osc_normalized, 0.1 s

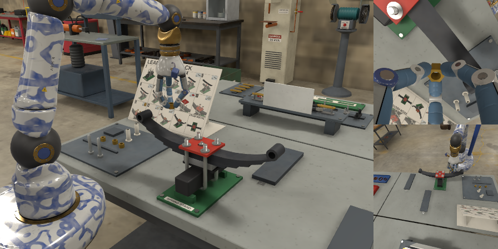R 456 -91 1106, -1 0 -100, -32 95 1, 13, tips 0 -15 146, 13 8 146, -12 7 146. Base. Camera -306 -750 1441, 73 57 -38, 61 -79 -2

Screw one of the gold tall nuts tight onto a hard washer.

[0.008, -0.148, 0.001, 0.001, -0.001, 0.048, 0.99, 0.000, 0.000, 0.000, 0.000, 0.000, 0.000, 0.000, 0.000, 0.000, 0.000, 0.000, 0.000]
